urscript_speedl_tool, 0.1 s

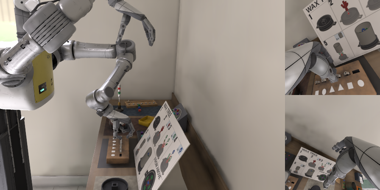R -27 110 995, 0 100 0, 100 0 -6, 104, tips 9 -10 133, 25 112 135, 7 113 135, -11 113 131. L -75 582 1120, 10 99 -7, -97 8 -25, 9, tips 17 -33 123, 18 -69 124, 7 -47 79, -11 -43 71. Base. Camera 1468, 1 31 95, 100 -2 0

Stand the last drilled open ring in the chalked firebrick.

speedl(in_tool([0.000, 0.000, 0.000, 0.00, 0.00, 0.00]), a=5) # right
rq_move(0) # right
set_thumb([0.000, 0.000, 0.000]) # right
set_index([0.000, 0.000, 0.000]) # right
set_middle([0.000, 0.000, 0.000]) # right
set_ring([0.000, 0.000, 0.000]) # right
speedl(in_tool([-0.182, -0.155, -0.021, 0.04, -0.04, -0.52]), a=5) # left
rq_move(229) # left
set_thumb([0.000, 0.000, 0.000]) # left
set_index([0.000, 0.000, 0.000]) # left
set_middle([0.000, 0.000, 0.000]) # left
set_ring([0.000, 0.000, 0.000]) # left
set_base([0.000, 0.000, 0.00])
